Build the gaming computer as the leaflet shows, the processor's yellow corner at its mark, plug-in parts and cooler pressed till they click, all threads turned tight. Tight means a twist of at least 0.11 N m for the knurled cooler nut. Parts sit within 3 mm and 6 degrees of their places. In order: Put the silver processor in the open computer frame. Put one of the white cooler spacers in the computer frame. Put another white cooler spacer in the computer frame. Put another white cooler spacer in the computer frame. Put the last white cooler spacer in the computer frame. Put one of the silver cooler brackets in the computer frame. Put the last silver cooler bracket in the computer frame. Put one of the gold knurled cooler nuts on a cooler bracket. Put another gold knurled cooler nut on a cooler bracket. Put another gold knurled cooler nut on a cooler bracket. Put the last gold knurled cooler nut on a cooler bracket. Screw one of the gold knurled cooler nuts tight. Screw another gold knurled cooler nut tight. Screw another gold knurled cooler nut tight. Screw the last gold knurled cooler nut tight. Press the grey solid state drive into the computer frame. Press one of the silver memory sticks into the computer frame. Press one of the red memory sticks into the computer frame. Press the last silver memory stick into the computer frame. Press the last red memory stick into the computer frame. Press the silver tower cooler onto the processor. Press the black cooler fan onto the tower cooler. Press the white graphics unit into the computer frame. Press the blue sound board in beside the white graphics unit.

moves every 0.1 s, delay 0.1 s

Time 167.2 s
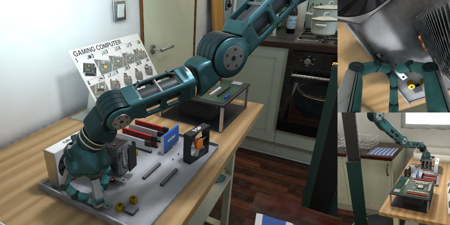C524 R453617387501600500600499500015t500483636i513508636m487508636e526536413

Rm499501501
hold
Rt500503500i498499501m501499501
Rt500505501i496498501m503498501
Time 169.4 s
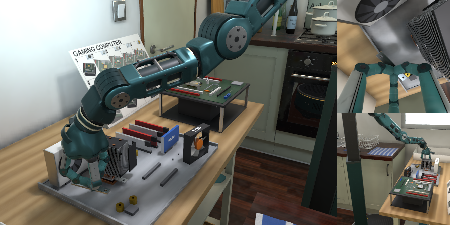C524 R453605387500600500600500500000t500492636i507504637m494504636e527527413

Rm507496494
R500500500
hold
hold
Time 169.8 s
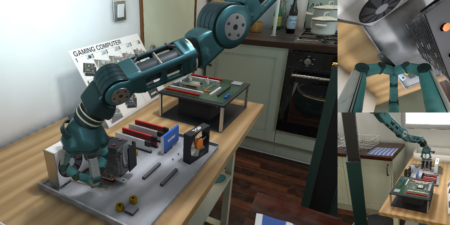C524 R453603387500600500600500500000t500492636i507504637m494504636e526521413

R500497500500501501500
R499485498501506504500
R500472497503513508500
R501460497503520511500t500507495i490494492m508495493
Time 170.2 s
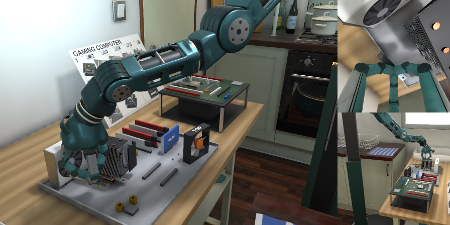C524 R452599387496600501600504494000t500492636i507504637m494504636e528523413

R502455500502525513500t500508495i489494491m509495493
R505457507500528514500t500509494i488493490m510494492
R508465515499529514500m511494491
R511475523497530514500
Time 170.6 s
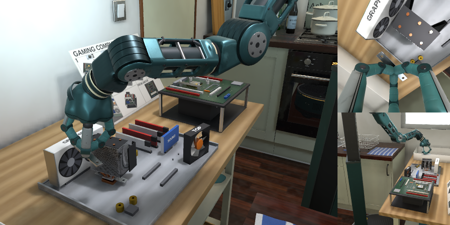C524 R453582388479597507589522459000t500492636i507504637m494504636e537529411

R513484528496529514500i487493489
R515493531494529513500
R514497531493529513500
R514500530491528513500
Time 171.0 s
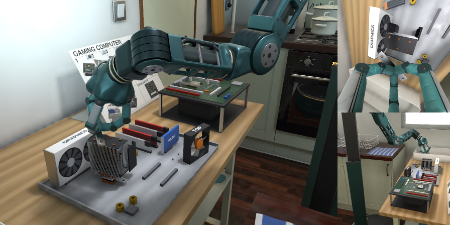C524 R458576400463592511559532426000t500492636i507504637m494504636e545536414

R513502529490527513500
R513502529489527513500
R512501529488527512500
R512502528487526512500
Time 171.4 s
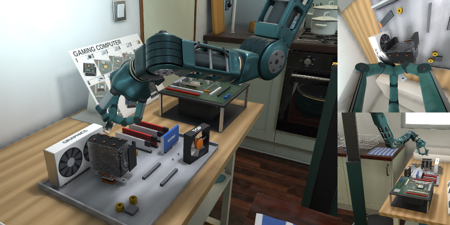C524 R464576412451586515519527405000t500492636i507504637m494504636e551540419

R511502527486526512500
R511502527485526513500
R511501526484525512500
R511501526483524512500
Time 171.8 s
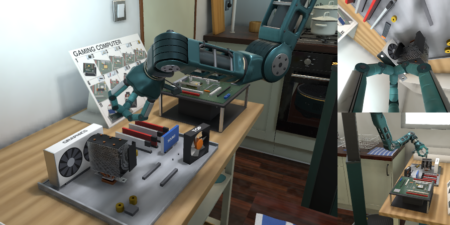C524 R468576423441579517479506402000t500492636i507504637m494504636e556543425

R510501525482524512500
R510502525481524511500
R510501524481523510500
R510501524480523510500
